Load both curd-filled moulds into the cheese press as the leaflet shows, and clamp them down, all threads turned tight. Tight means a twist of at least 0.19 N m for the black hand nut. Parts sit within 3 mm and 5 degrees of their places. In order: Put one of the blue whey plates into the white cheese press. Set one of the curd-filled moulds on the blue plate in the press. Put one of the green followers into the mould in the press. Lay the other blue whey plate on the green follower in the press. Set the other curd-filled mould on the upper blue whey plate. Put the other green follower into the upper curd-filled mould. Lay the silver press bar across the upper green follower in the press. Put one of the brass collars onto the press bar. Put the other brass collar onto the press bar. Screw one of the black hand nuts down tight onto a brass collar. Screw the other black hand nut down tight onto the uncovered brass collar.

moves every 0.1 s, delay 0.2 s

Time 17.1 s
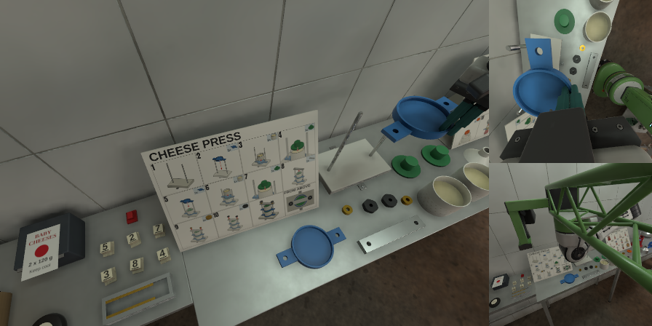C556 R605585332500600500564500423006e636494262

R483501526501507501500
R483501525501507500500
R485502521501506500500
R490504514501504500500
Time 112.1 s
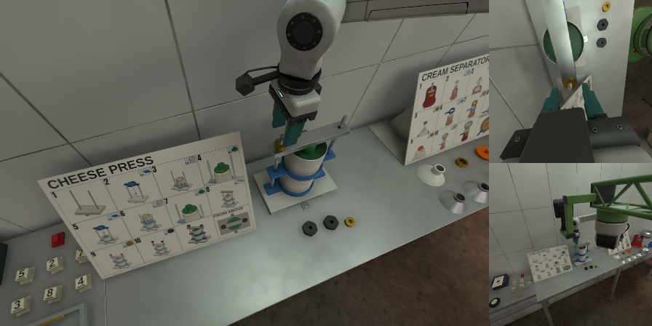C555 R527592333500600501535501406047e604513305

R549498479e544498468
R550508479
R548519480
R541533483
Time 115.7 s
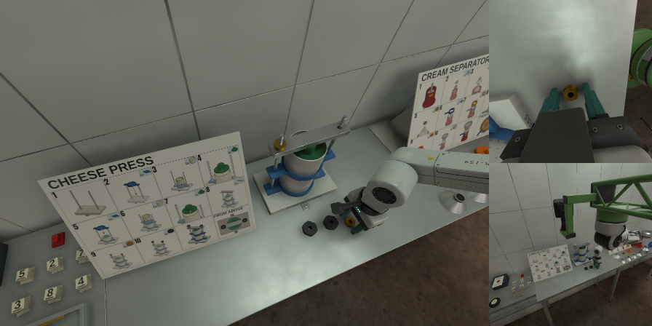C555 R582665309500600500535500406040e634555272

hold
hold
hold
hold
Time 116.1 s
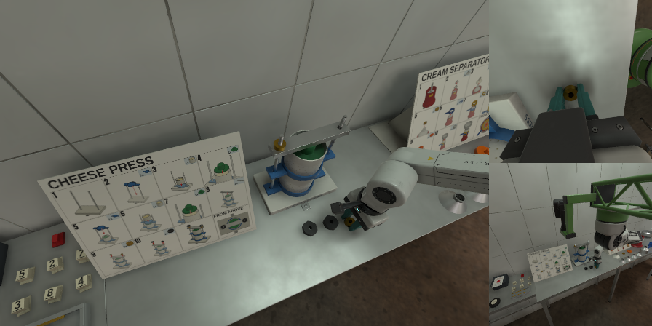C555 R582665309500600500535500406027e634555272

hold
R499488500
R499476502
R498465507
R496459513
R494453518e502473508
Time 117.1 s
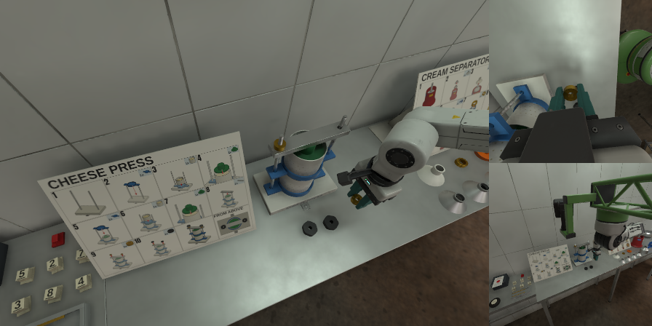C555 R579637319501600500535500406027e636537276

R494450521
R494450521
R494450521
R493450521
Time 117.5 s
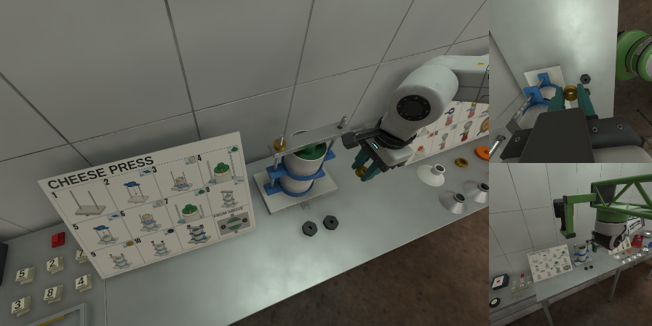C555 R576616327500600500534500406027e635524280

R493451522
R493457525
R492466529
R491481532
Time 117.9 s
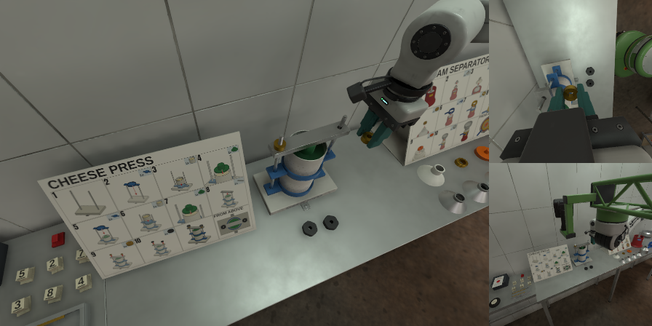C555 R573596337500600500534500406027e631514283

R493495531
R495502523
R497503514
hold
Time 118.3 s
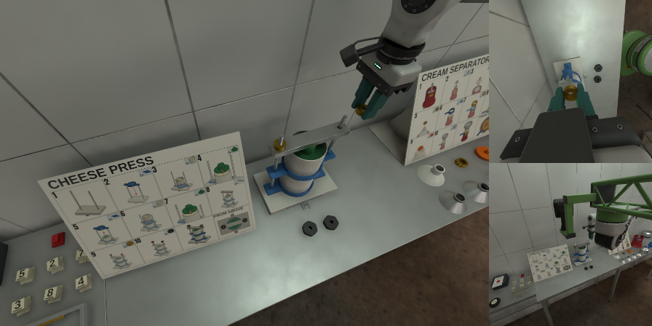C555 R570591349500600499534499406027e624513290

R500501501
hold
R500500500
hold
hold
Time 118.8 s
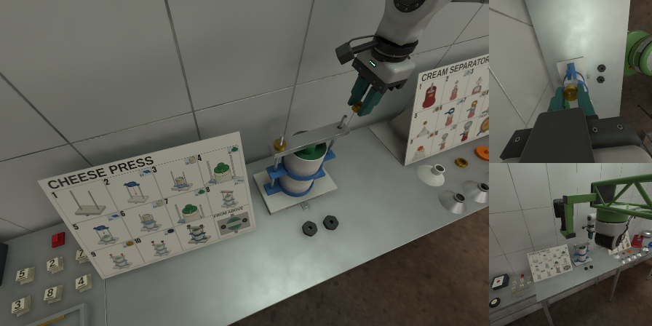C555 R570592351500600500534500406027e624514291

hold
R492500497
R484502494
R483504494
R489505496
R495507498
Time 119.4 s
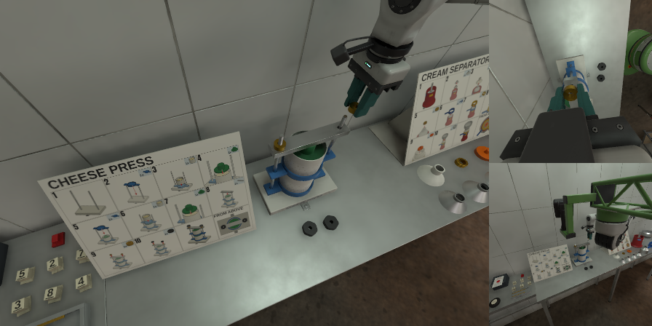C555 R565593349500600500534500406027e622514293

R498508499
R500508500
R500508500
R500508500
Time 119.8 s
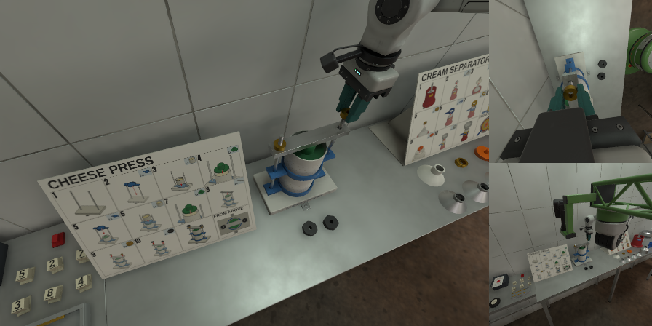C555 R564596349501600500534500406027e621516294

R500507500
R500504500
hold
hold
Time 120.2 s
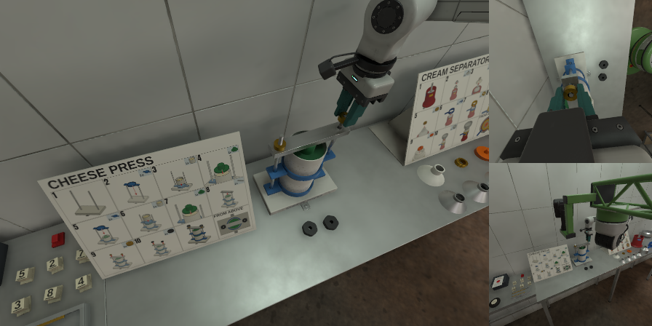C555 R564599349500600500534500406027e621518294

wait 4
R500501499
R500503499
R500505499
R500505499
R500505499
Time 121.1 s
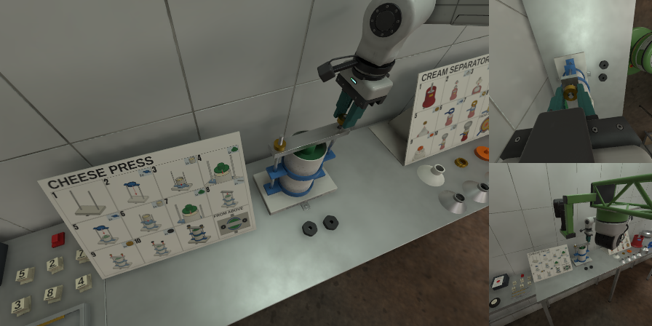C555 R564600348500600500534500406027e621518294

R500505500
R500505500
R500505500
R500505500
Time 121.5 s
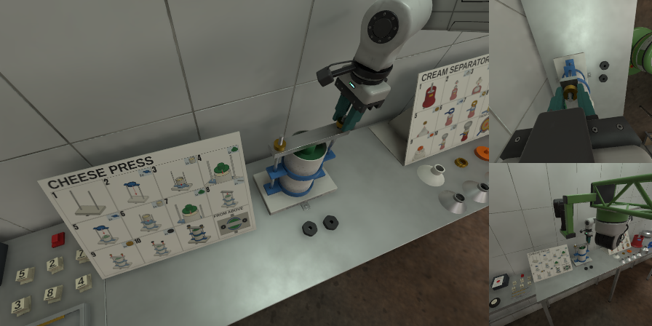C555 R564603348501600500534500406027e621520295

R500505500
R500504499
hold
hold
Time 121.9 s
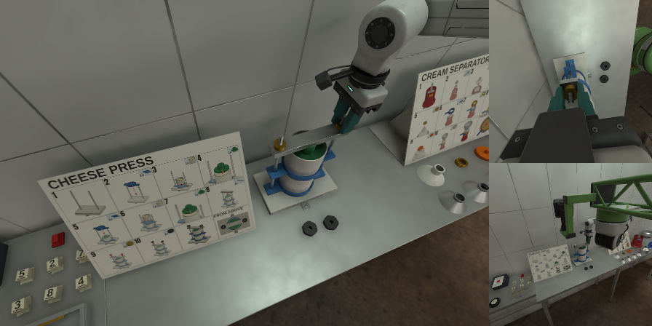C555 R564605348500600500534500406027e621521295

hold
R500500500500500500517
R500499500
hold
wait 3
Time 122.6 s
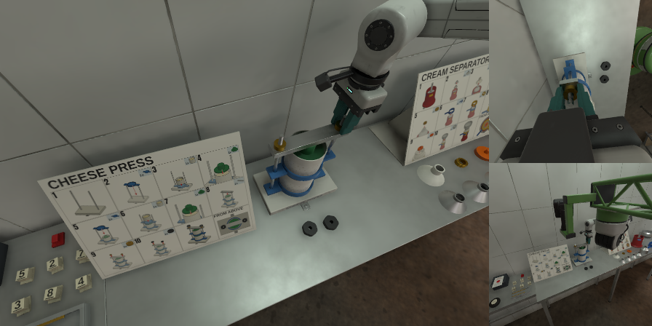C555 R564605348500600500534500406033e621521295

hold
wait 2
R500488500
R501477499500500500514
R501470498
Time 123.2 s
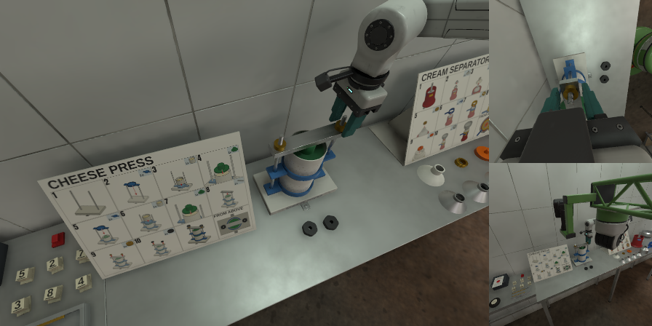C555 R564605348500600500534500406044e621520295

R501470495
R503477484
R506486472500499500500e517491482
R509494460500498500500
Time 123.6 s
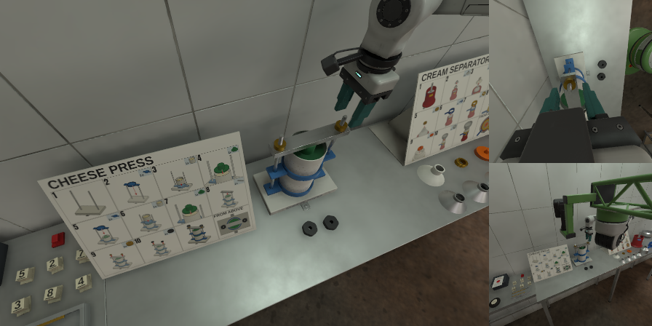C555 R564593347500600500534500406055e623513291

R509498453500497500500
R504511455500496500500
R498525462499495500500
R490538471499494500500
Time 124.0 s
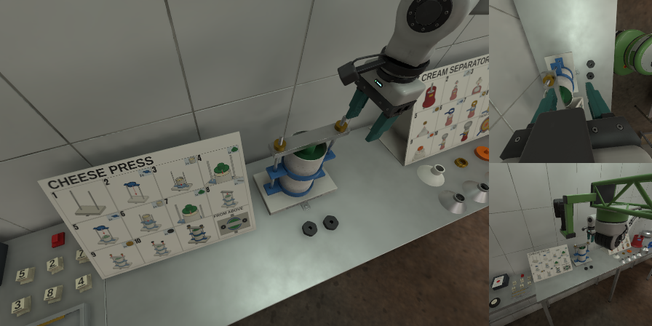C555 R567591330500600501538501407058e632511282

R486544478500494500500
R484548481500493500500
R485548482499493500500
R484548482500493500500
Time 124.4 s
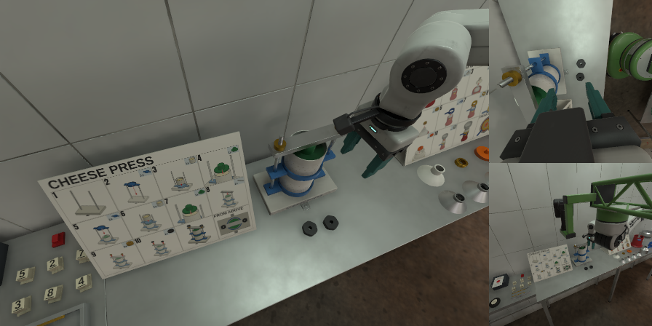C555 R563607318500600500545500411058e631520284

R484548482500493500500
R484548482500493501500
R485546483500494500500e489536507
R487540485500495500500
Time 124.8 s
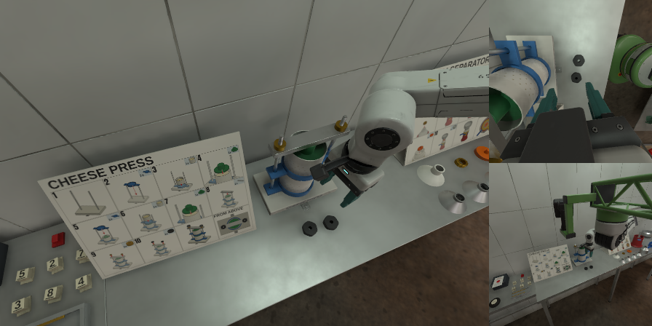C555 R556628311500600500554500416058e626534289

R490531488500496500500
R494520492500497500500
R496513495500498500500
R498506498
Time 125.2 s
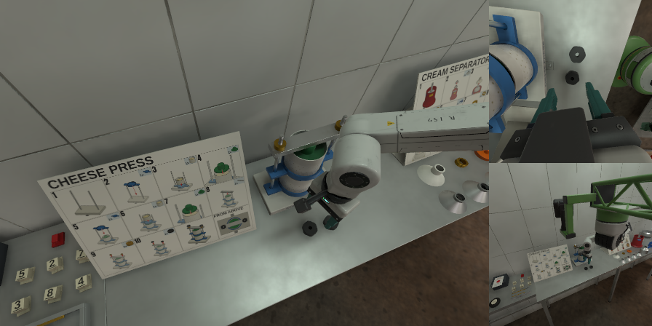C555 R552643305500600500560500420058e622545291

hold
hold
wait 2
R500509499
R500520499
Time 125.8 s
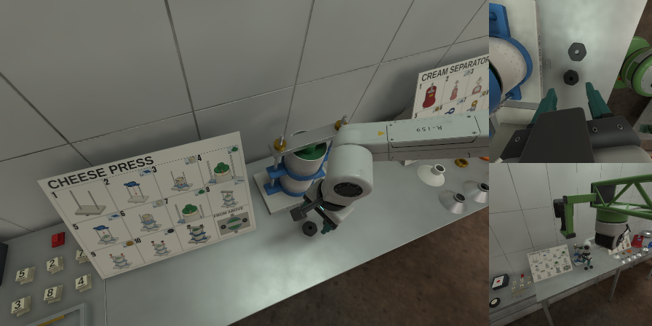C555 R551646304500600500561500421058e621546291

R500528498500501500500
R500529499
R500527499
R500523499
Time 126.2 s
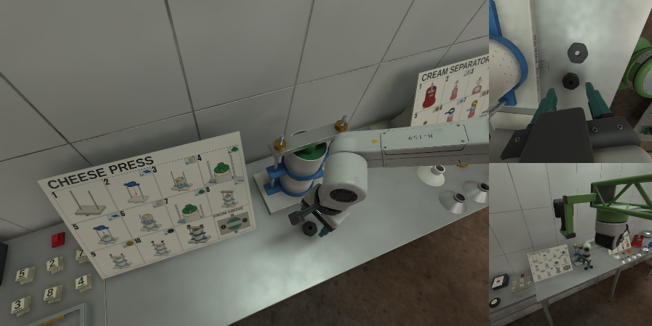C555 R551654304500600500560500420058e619552291

R500517499
R500511500e499510496
R500506500e500507497
R500502500
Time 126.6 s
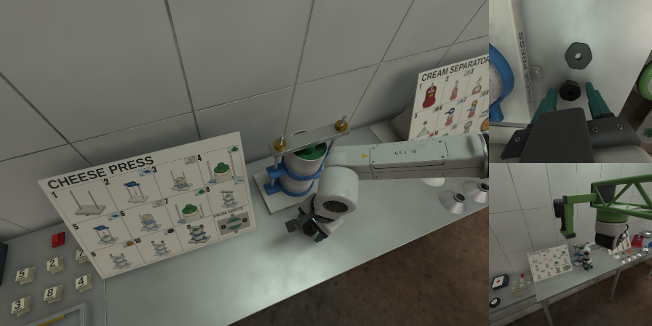C555 R551663304500600500560500420058e617558290

hold
R500499500500500500460
R500500500500501500460
R500500500500501500460
